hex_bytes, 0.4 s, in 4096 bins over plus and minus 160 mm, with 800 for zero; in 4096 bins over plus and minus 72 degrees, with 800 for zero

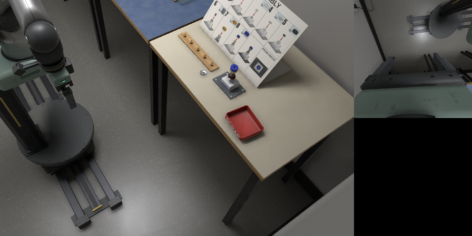R -306 808 598, 0 100 0, -55 0 84, 110. Base. Camera 1030, 4 84 53, 100 -5 0

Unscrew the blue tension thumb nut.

800800800800800800000800794800
